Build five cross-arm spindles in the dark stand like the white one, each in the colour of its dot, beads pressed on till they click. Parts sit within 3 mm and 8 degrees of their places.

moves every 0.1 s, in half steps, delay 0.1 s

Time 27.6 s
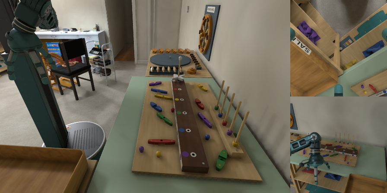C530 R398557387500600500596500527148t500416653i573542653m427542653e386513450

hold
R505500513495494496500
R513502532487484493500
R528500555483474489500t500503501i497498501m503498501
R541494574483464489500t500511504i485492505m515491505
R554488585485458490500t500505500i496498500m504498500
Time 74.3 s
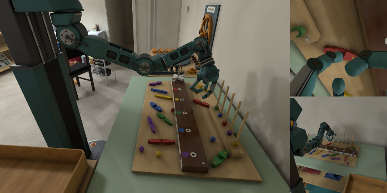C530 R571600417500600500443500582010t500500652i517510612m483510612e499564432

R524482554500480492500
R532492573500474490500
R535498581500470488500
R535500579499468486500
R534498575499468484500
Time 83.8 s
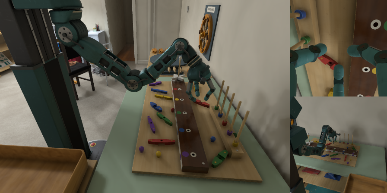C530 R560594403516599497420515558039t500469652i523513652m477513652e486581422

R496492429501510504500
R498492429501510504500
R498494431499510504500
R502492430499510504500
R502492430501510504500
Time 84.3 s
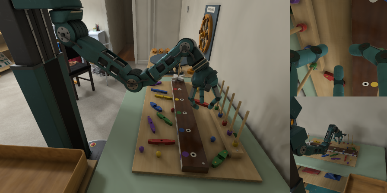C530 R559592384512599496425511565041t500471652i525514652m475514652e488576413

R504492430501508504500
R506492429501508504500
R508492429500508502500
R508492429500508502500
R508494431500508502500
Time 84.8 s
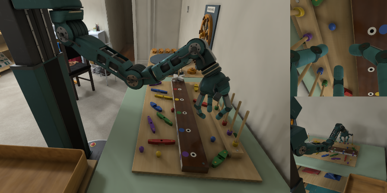C530 R560590366508600496430508571041t500471652i525514652m475514653e491567403

R508492431500508502500
R511494432500508502500
R511492434500506502500
R510494441500506502500
R508494449500506500500
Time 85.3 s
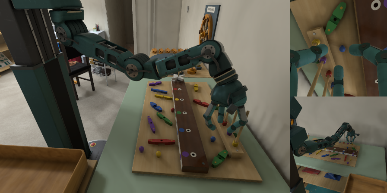C530 R563589348505600497435505575041t500471652i525514652m475514653e493552393

R504496469
R503498487
hold
hold
hold
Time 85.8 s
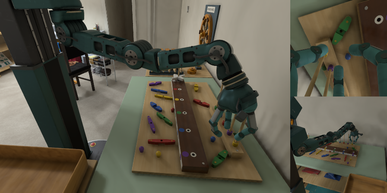C530 R564588341505600497437505577041t500471652i525514652m475514653e494540389

hold
R498500500
R498500502
hold
hold
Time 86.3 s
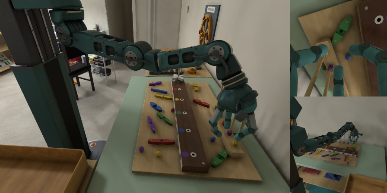C530 R564588341505600497437505577041t500471652i525514652m475514653e494541389

hold
R500502500
R500512500e500508500
R500528500e500522500
R498544500e500536498
R500538500e502534498
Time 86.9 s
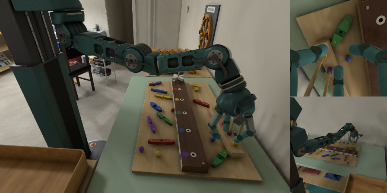C530 R564592341505600497437505577041t500471652i525514652m475514653e494543389

R500534500e502534498
R500530500e502532500
R500532500e500532500
R500532500e502532498
R500532500e502532500
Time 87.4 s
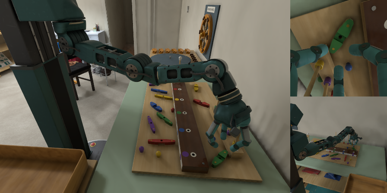C530 R564601341505600497437505577041t500471652i525514652m475514653e493552389

R500526500e502530500
Re502520500
hold
R500498500
hold
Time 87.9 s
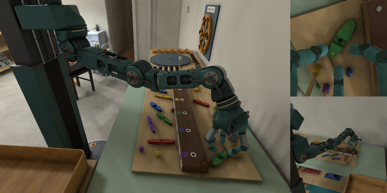C530 R564605341505600497437505577041t500471652i525514652m475514653e494559389

hold
R500518500
R500534500500500502500
R498536500
R500526500
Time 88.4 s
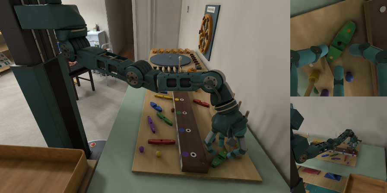C530 R564610341504600497436504577041t500471652i525514652m475514653e494559389

R500518500
R500512500
hold
hold
R500500500
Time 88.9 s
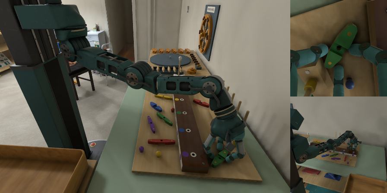C530 R564613341504600497436505577041t500471652i525514652m475514653e493560389

Rt500505500i496498500m504497500
hold
Rt500505500i496498500m505497500
Rt500501499m502499499
Rt500504499i495497498m506497498
hold
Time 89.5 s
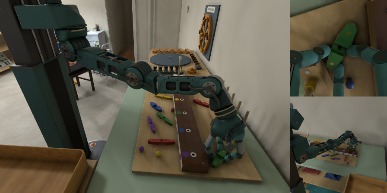C530 R564613341504600497436505577032t500475652i521512652m479512652e493560389

R500498500t500505498
R500494500t500506498
R500486500
R500476500t500505499i499499500
R500470500
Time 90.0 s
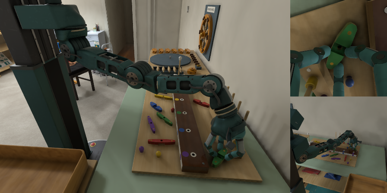C530 R564611341504600497436505577028t500476652i518510651m481511652e493560389

R500470500
R500476500
Rt500505498i499498500m503497499
R500496500i500498500m502497499
Ri500498500m502497499
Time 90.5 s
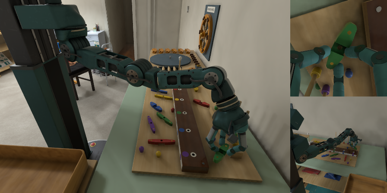C530 R564606341504600497437505577028t500476653i518510652m481511652e494557389

Ri500498499m502496498
R498486502i500498499m502496498
R499460506i500498499m502496498
R497438523500496500500i500498500m502496499
R492428549500492502500i500498500m502496499
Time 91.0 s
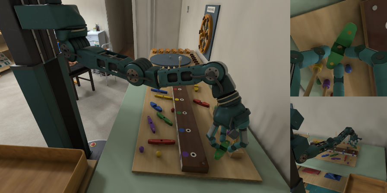C530 R564600342504600497436505577028t500476653i518510651m481511652e494557389

R487440576500488502500i500498500m502496499
R487456595500484502500i500498500m502496499
R487472605501482504500i501498500m502496499
R490476608501480504500i501498500m502496499
R494476609501480504500i501498500m502496499
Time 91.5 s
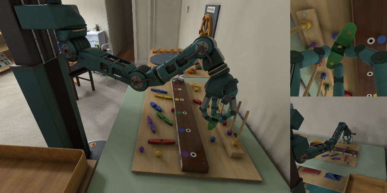C530 R561588363503600497427504568028t500476653i518510652m481511652e496567397

R498478611501480504500i501498500m502496499
R504478609501478504500i501498500m502496499
R510478608500476502500i501498500m502496499
R518476607500476502500i501498500m502496499
R524478605500476502500i501498500m502496499
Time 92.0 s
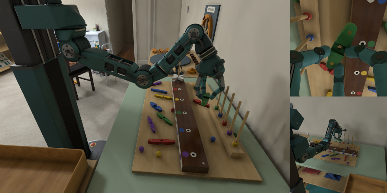C530 R561582391502600497415503552028t500476653i518510652m481511652e499571412

R530482604501476504500t500506498i501498500m502496499
R536488603501478504500i501498500m502496499
R542492602500478502500i501498500m502496499
R543502599500478500500t500505498i501498500m502496498
R547514597500478500500i501498500m502496498
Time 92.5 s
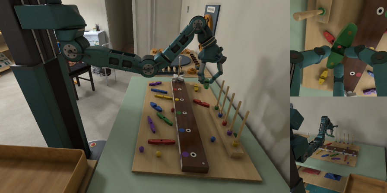C530 R570578418500600497406501534028t500476652i518511652m481511652e504565427

R550528592500480502500i501498500m502496498
R548546584500482502500i501498500m502496499
R543566571500486500500i501498500m502496499
R534582556500488498500i501498500m502496499
R524590538500492498500i501498500m502496499
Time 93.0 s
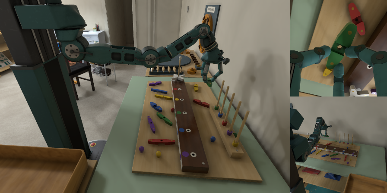C530 R582590440498600497402499518028t500476652i518511652m481511652e505557439

R515586521500494500500i501497500m502496499
R508570509i501497500m502496499
R503546504i501497500m502496499
R500522500i501498499m502496498
Ri501498499m502496498
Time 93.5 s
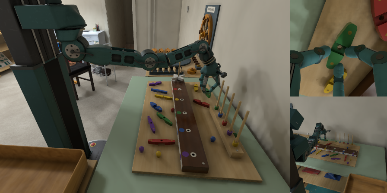C530 R585607445498600497401499514028t500476652i518511652m481511652e504562441

Ri501498499m502496498
Ri501497500m502496499
Ri501497500m502496499
Ri501497500m502496499
R502498500i501497500m502496499
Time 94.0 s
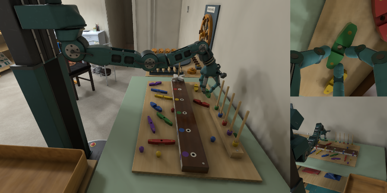C530 R584607444498600497401499514028t500476652i518511651m481511652e504563441

Ri501497500m502496499
Ri501497500m502496499
Ri501497500m502496499
Ri501497500m502496499
R500502500i501497500m502496499
R498512500i501498500m502496498
R498522500i501498500m502496498
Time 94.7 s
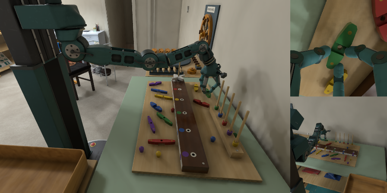C530 R585607444498600497401499514028t500476652i518511652m481511652e504562441

R500524500i501498500m502496499
R500518500i501497500m502496499
R498512498i501497500m502496499
R500506500t500504499i500498500m501497499
R500504500t500501500i500499500m500499500
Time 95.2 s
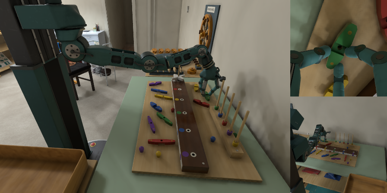C530 R584612444498600497401499514028t500476652i518511652m481511652e503565441

Rt500499500i501500500m499500500
Rt500499500i502501500m499501500
Rt500498500m498501500
Rt500498500i503502500m497501500
Rt500497499i504502500m497502500
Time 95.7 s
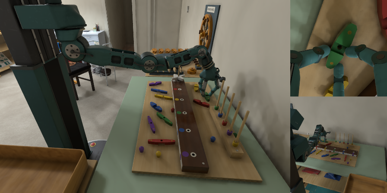C530 R584613444498600497401499514031t500474653i520511652m480512652e503565441

Ri504502500m496502500
hold
hold
R500498500i502501500
R500488500
R500476500
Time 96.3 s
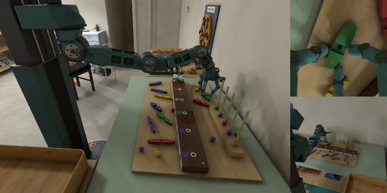C530 R584613444498600497401499514040t500471652i524514652m476514652e503565441

R500470500
R500472500
R500482500
hold
hold
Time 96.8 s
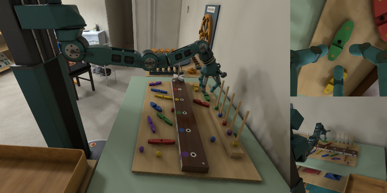C530 R585606444499600497401499514041t500471652i525514652m476514652e504562441

hold
hold
R500494500
R500482500e498488500
R500470500e498474500
R500458500e498462500
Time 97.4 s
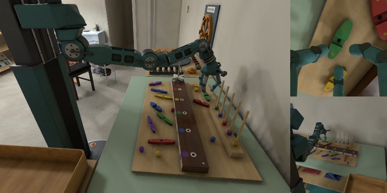C530 R585604444498600497401499514041t500471652i525514652m476514652e504561441

R500450500e500456500
R500458500e498462500
R500464500e498464500
R500462500e498464498
R500464500e498466500
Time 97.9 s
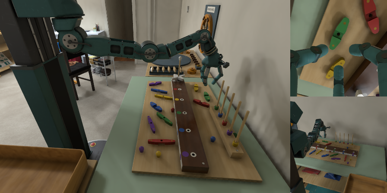C530 R584593444499600497401499514041t500471652i525514652m476514652e504551441

R500466500e498466498
R500466500e498466500
R500466500e498466500
R500466500e498466500
R500466500e498466498
